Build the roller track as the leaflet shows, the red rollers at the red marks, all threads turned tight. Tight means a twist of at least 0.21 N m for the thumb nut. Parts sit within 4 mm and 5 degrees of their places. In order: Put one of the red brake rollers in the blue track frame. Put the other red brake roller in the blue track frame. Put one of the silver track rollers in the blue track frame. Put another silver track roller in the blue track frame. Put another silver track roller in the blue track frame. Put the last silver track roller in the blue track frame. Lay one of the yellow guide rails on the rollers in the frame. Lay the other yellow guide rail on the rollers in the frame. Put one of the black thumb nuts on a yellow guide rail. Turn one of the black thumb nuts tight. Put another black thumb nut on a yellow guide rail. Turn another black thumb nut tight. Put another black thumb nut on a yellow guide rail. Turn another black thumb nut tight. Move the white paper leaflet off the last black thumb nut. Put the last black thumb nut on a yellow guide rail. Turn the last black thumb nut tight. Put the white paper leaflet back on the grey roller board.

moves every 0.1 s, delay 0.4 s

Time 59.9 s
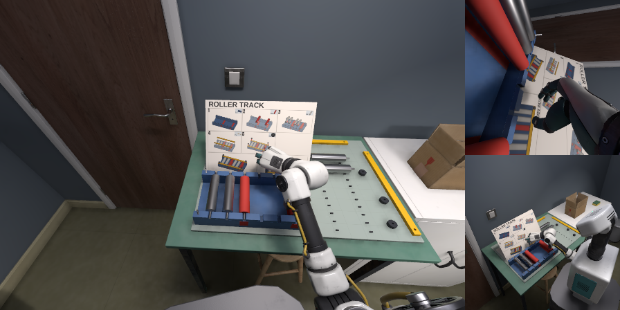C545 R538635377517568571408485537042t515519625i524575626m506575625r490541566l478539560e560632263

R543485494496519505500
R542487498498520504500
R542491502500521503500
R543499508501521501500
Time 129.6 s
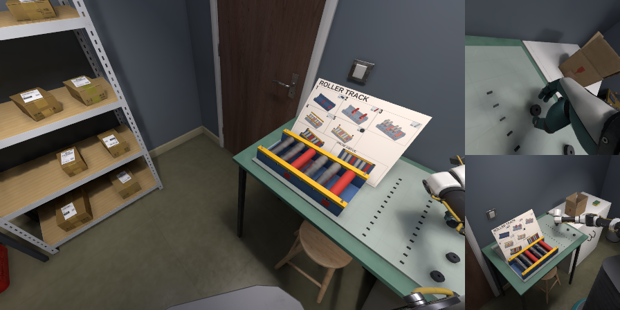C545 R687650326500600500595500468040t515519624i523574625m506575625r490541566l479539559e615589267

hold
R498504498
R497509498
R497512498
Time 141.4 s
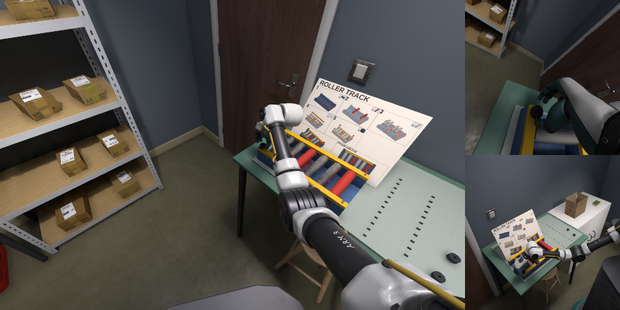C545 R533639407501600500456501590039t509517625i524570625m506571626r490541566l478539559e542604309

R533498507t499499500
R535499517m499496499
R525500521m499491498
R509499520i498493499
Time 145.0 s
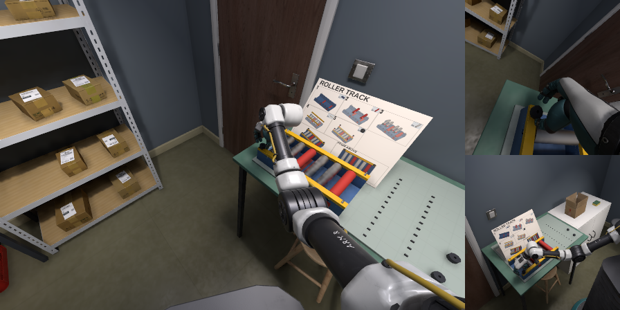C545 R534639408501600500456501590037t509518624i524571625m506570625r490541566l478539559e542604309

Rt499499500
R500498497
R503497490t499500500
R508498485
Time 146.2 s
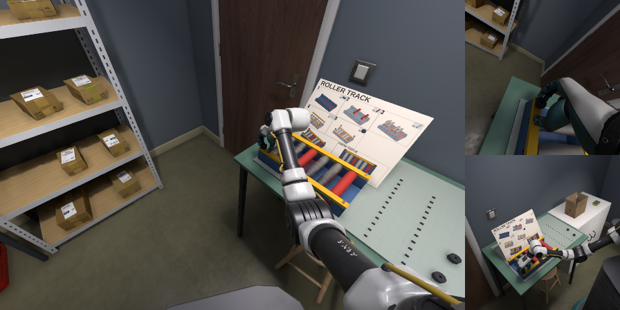C545 R540638404500600500455500589037t515523624i525576626m507573626r490541566l478539559e548609305

R465498485m500501500
R470498478
R482498476t507507500
R501498479
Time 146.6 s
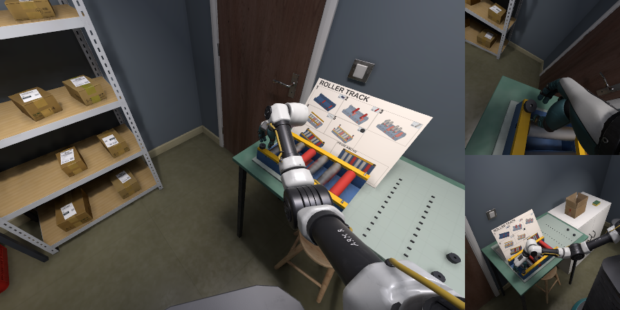C545 R537639409500600500456500590032t515523624i524570625m506570625r490541566l478539559e545602310

R520499489t501501500
R532499500
R534499512
R532500520m499493499
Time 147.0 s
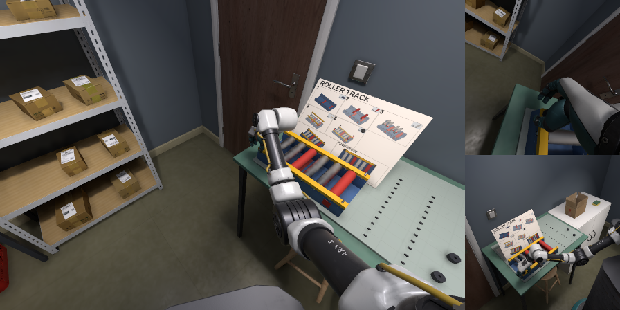C545 R529638402501600500456500590033t515523625i524570625m506571625r490541566l478539559e540609305

R518500521m499492498
R499498517i498494499m500498500
R478497508i499499500
R466497498m500501500
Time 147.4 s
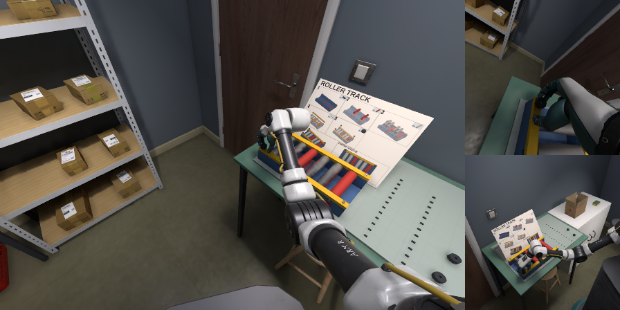C545 R540638404500600500455500589037t515523625i526576626m507574626r490541566l478539559e548609305

R465498485i500501500m500501500
R470498477
R483498476t508507500
R501498479
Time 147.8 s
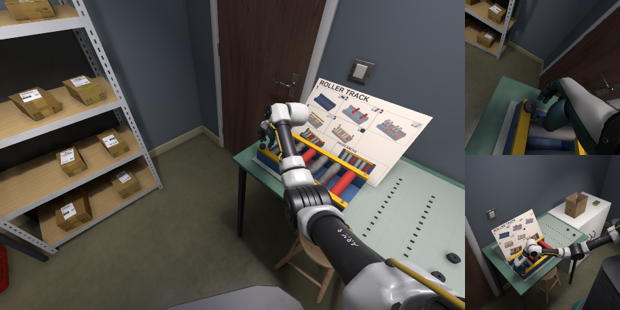C545 R539639410500600500456500590032t515523625i523570625m506570625r490541566l478539559e545602310

R520499489t500501500
R531499501
R534499513
R533499520m498494499
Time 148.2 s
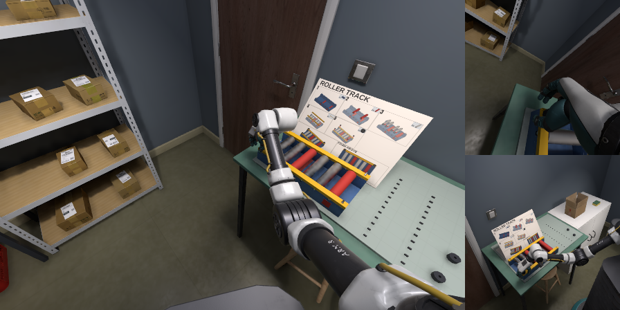C545 R529639403501600500456500590034t515522625i523571625m506571625r490541566l478539559e540609305

R520498522m498491498
R501498518i499494500m500498500
R479497509i500499500
R466497497
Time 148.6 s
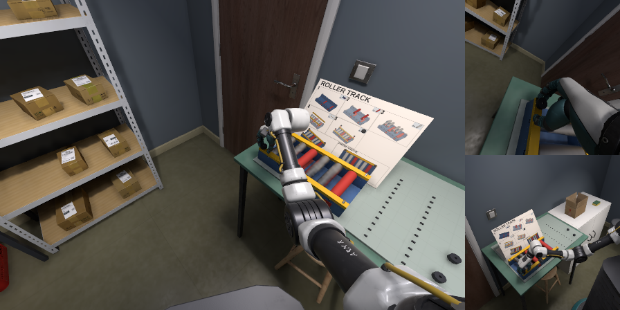C545 R539639404500600500455500589037t515523625i526575626m507574626r490541566l478539559e548609305

R464498485m500501500
R469498477
R481498474t512505500
R500498478
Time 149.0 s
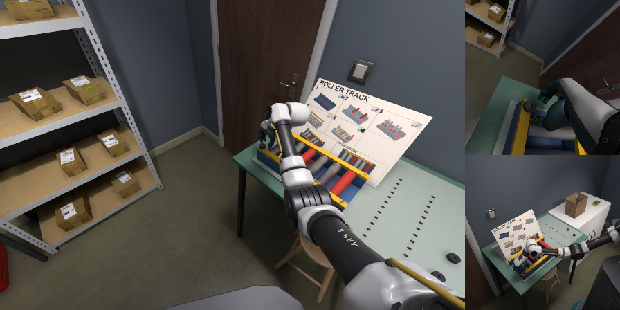C545 R537639409500600500456500590032t515523625i524570626m506570625r490541566l478539559e545602310

R520499489t501501500
R531499501
R534499513
R534499521m498495499
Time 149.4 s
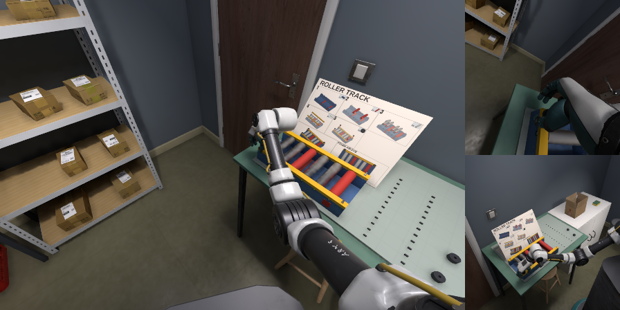C545 R529638402501600500456500590033t515523624i524571625m506571625r490541566l478539559e540609305

R521499523m498491498
R501498518i498494499m500497499
R479497508i500499500m500499500
R466497497m500501500
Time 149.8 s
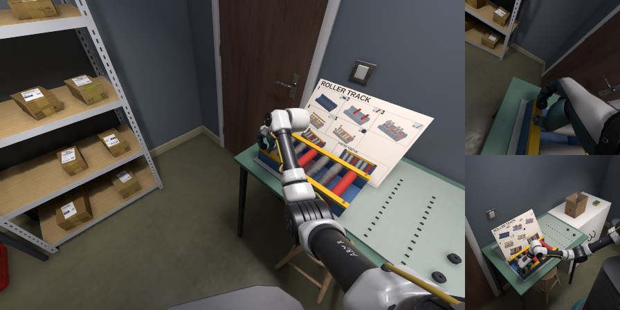C545 R539639404500600500455500589037t515523625i526576626m507575626r490541566l478539559e548610305

R463498485
R469498477
R481498475t510506500
R501498479
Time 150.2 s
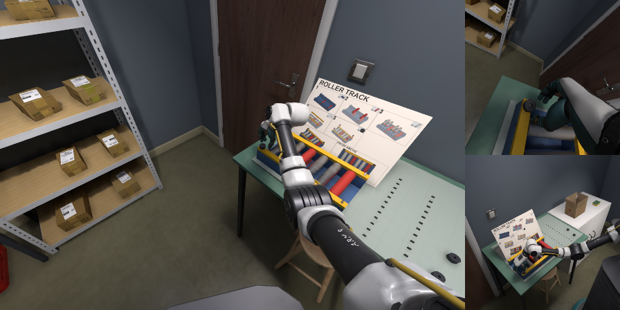C545 R539639409500600500456500590032t515523625i523570625m506570625r490541566l478539559e545602310

R520499489t501501500
R532499501
R534498513t499499500
R533499521m498494499
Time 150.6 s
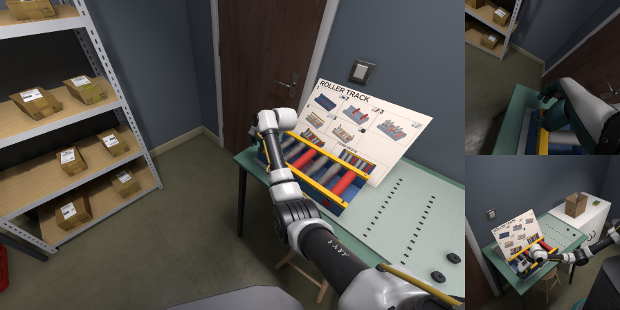C545 R529638402501600500456500590033t515523625i524571625m506571625r490541566l478539559e540609305

R520499522m498491499
R500498518i498494499m500498500
R479497508i499498500
R466497497
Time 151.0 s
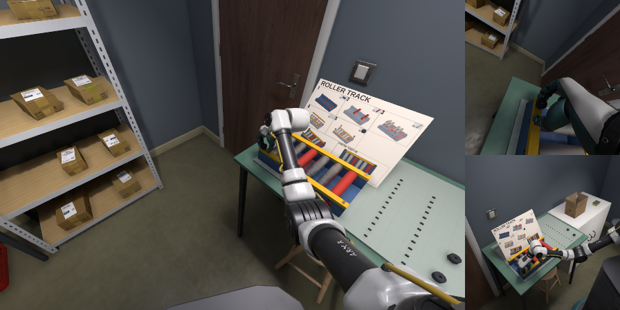C545 R539639404500600500455500589037t516523625i526576626m507574626r490541566l478539559e548609305

R464498485i500501500m500501500
R471498479t503502500
R493499485t510506500
R518500496
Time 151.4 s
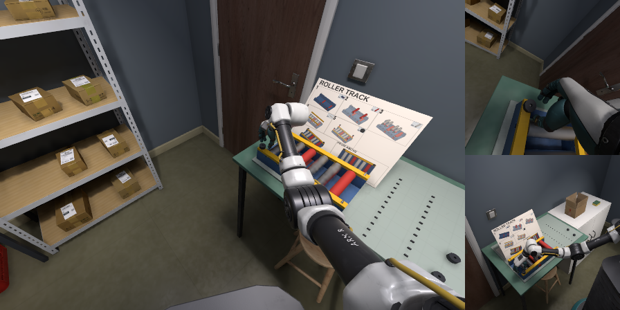C545 R537639409500600500456500590033t515522624i523570625m506570625r490541566l478539559e545602310

R522500502t501501500
hold
Rt499500500
R499498498
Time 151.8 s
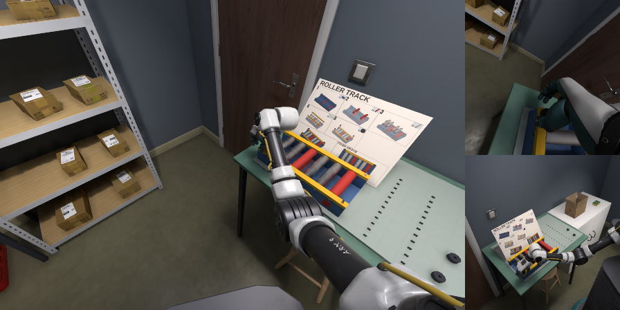C545 R532639404501600500456500590034t515522624i523571625m506571625r490541566l478539559e541608306

hold
Rt500512500i500488500m500488500
hold
Rt500512500i500488500m500488500
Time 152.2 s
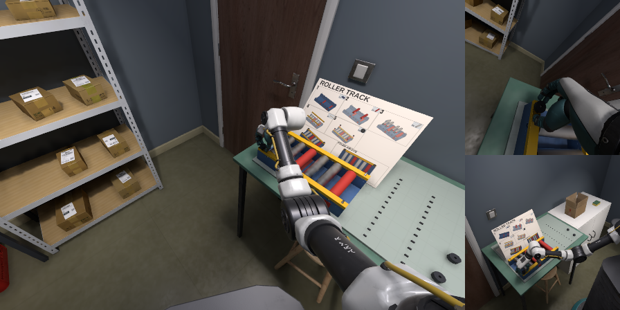C545 R535639405500600500456500590033t515523624i523571625m506571625r490541566l478539559e544607306

Rt500504498i499498498m500498498
Rt502516493i498493496m500494495r500500497l501501498
Rt503527488i497488494m499489492
R499498499500507500500t503528488i498486495m499487493r500500497l501501497
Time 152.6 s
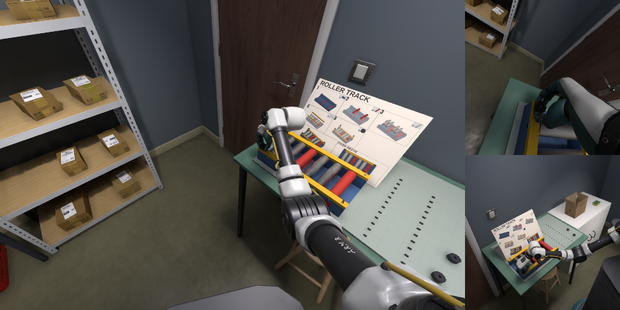C545 R536639405500600500456500590021t515529625i524565626m506564627r490541566l478539559e545607306

R499497499500519500500t503528489i498484495m499486494r500500497l501500498
R499497499501529500500l500500498
R499497499501533499500r500500497l500500498
R500497499500533499500t508528489i497486496m500485494r500500497l500500498
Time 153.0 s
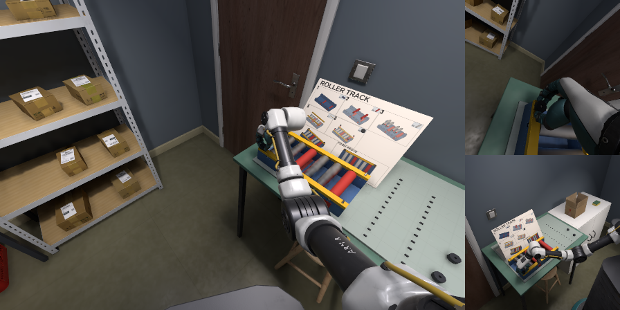C545 R536640405500600500456500590019t515531623i524565625m506564625r490541564l479540558e545608306

R501497499500533500500
R501497499500533500500t513528489r500501497l500501498
R501497498500533499500
R501497498500534499500t516528489m498484493r500501498l500501498
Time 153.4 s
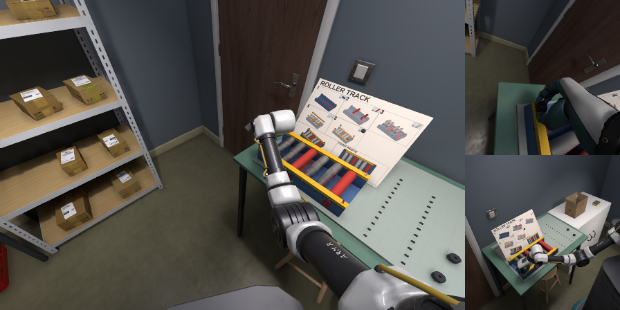C545 R535639405500600500494500600018t509531623i525563625m506565625r490541561l479540555e539610304

R501498498500534499500
R500498498499534499500t517528489r500501498l500501498
R499497498499534500500t518528488i496486494
R499497498500527500500
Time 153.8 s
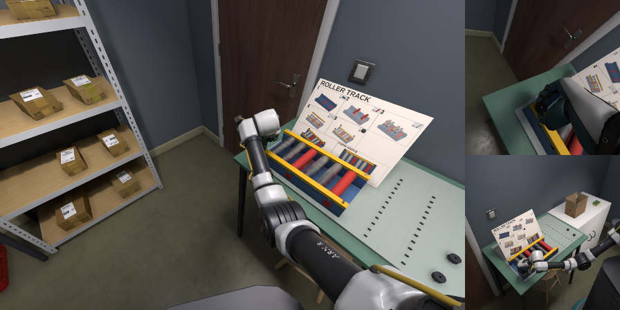C545 R535639405500600500539500592018t507531623i525562625m508565625r490541558l478541553e531609303

R499497498500515500500t521528488m499487494r500501500
hold
Rt523529488
Ri497484494m499490496
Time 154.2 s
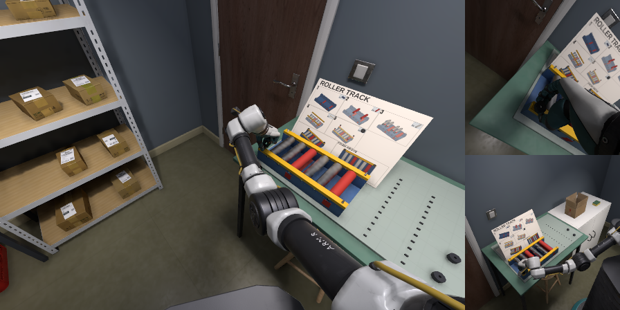C545 R536639405500600500572500569016t506532623i525563625m507563624r490542556l478542551e525602308

Rt513522492i498487496m499496499
Rt504507498i499495499m500500501
Rt499499500i500501500m501503500
Rt500496500i500503500m501505500
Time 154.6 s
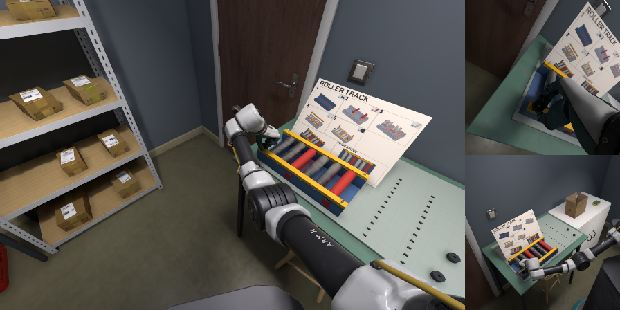C545 R536640404500600499581500559013t511533623i524565625m506557622r490543556l478542551e524600310

Rt501495500i500505500m501506500
Rt505487501i500512500m500515502r500498503l500498504
Rt507486501i500508500m500517502r500498506l500499503
Rt505491501i500504500r500499505l501498506
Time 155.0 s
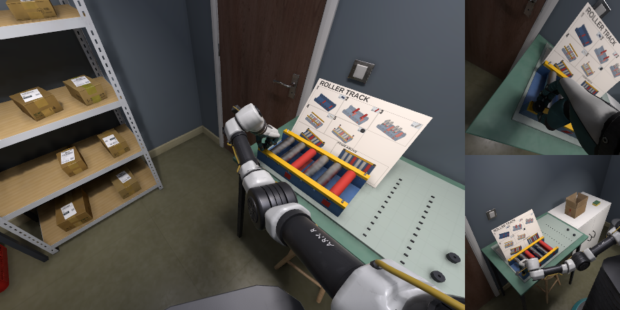C545 R536639405500600499581500559016t508531623i524566625m506559623r490543556l478542551e524599310

Rt502498501m500504501r500499503
Rm500499501r500500502l500500503
R500497498t500502500r500500502l500500502
R499488499r500500502l500500502
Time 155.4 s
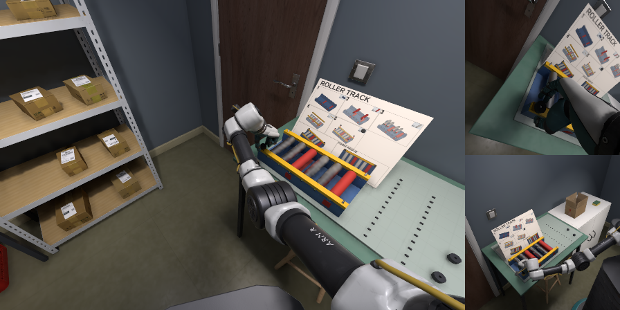C545 R536639405500600500581500559042t513519624i524576625m506574624r490541560l478541554e524599310

R500479499501499500500m500499500r500500502
R506477498506497501500r500500502
R515483494510495502500r500500502l501500501
R523488489514492502500
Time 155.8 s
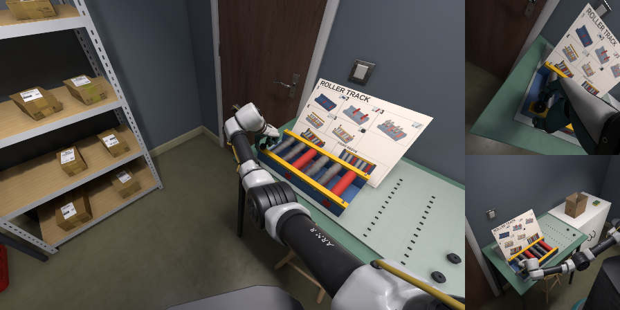C545 R536639405500600499581501559041t514519624i524575625m506576626r490541563l478540558e524599310

R528490484515490502500
R534492477513488500500
R539491473509486498500
R533492474505487497500
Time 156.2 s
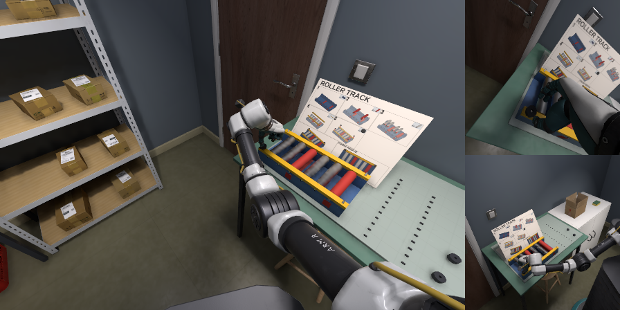C545 R539632404498600507578497562041t515519624i524575625m506575626r490541565l479540559e526603307

R524493478503490497500
R512496487501495498500
R504497495500498499500
hold
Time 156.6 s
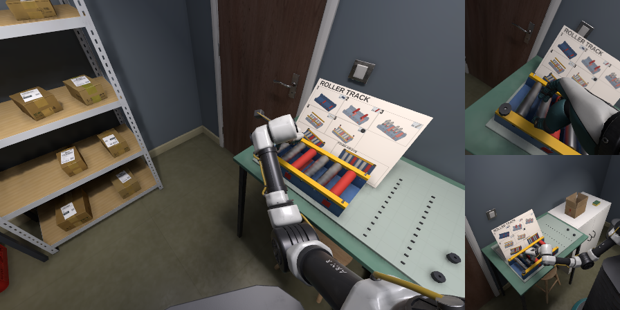C545 R554628396495597524565485574041t515519624i524575625m506575626r490541566l479540559e539619294

hold
hold
B501501497
B504503490
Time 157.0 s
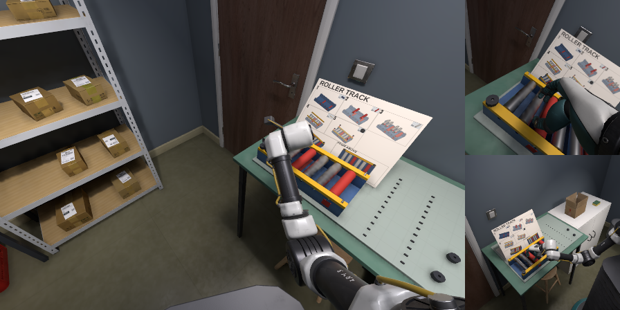C545 R559628391496597525559482579041t515519624i524575625m506575626r490541566l479540559e547623289

B509506479
B514510466
B519513455
B523516446
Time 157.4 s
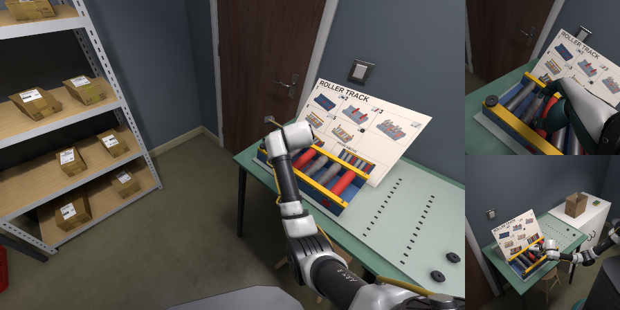C545 R559627392496597525559482579041t515519624i524575625m506575626r490541566l479540559e547623289

B527518438
B530520431
B533521425
B534521421
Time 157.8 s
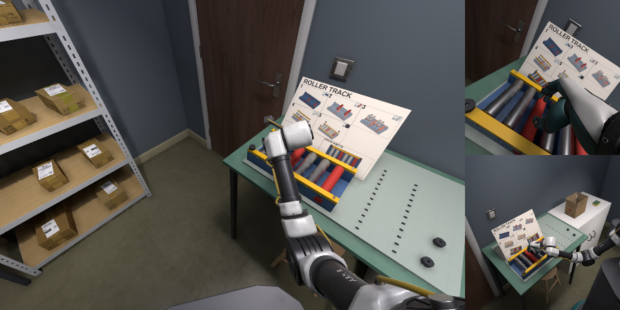C545 R558627392496597526559482578041t515519624i524575625m506575626r490541566l479540559e546623289

B535521420
B535522419
B534522421
B532521424
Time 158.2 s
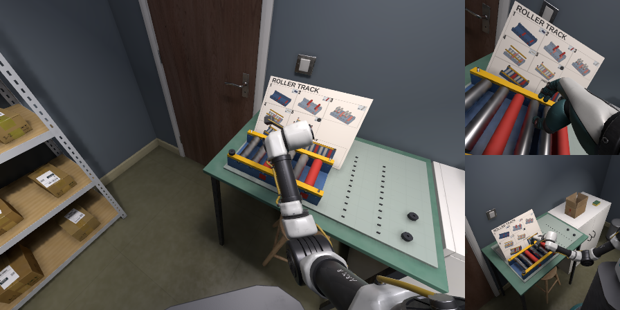C545 R559627392496597526559482578041t515519624i524575625m506575626r490541566l479540559e547623289

R499498498 B531520429
B527518437
B523515445
B519513454
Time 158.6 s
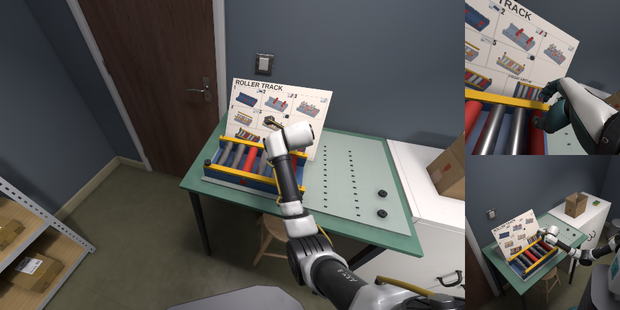C545 R559628392496597525559482579041t515519624i524575625m506575626r490541566l479540559e548623289

B515510464
B511507475
B505504487
hold
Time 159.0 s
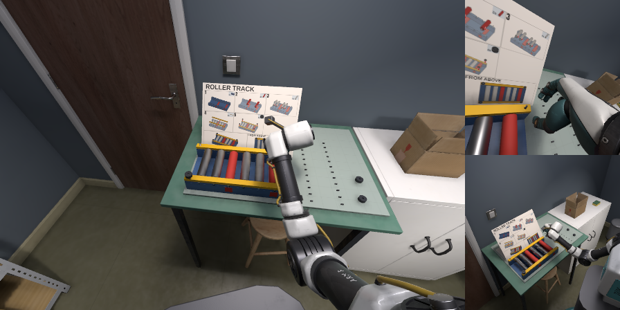C545 R559628391496597525559482579041t515519624i524575625m506575626r490541566l479540559e548623288

hold
hold
hold
hold
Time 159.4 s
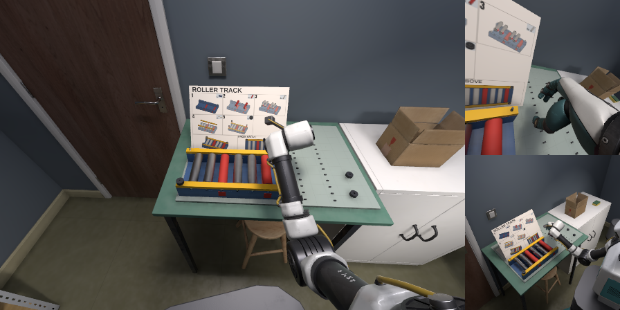C545 R559628391496597525559482579041t515519624i524575625m506575626r490541566l479540559e548623288

R508503499498493499500t500499500m500501500
R518508498496487499500
R525509497495483499500
R524508496495481500500
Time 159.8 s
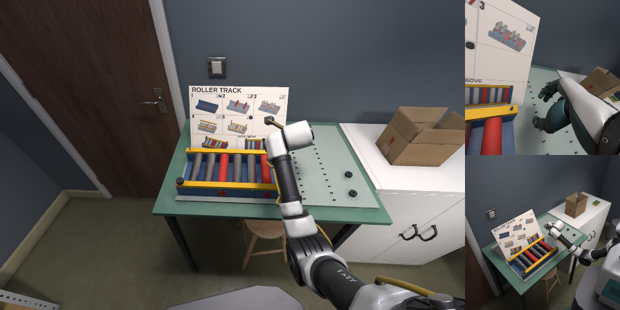C545 R559627391496597525559482578041t515519624i524575625m506575626r490541566l479540559e547623289

R521506495496481500500
R518505495497481500500
R517504494497481500500
R517503493496481500500
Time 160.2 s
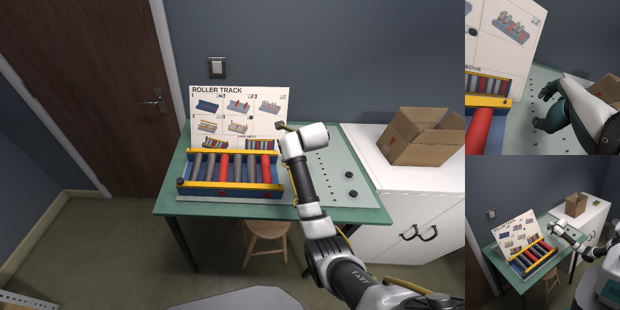C545 R566631391493598519544486589042t514518624i524575625m506576626r490541566l479540559e558623287

R518504492496482500500
R519504491497481501500
R521505489497481501500
R522505487497482501500
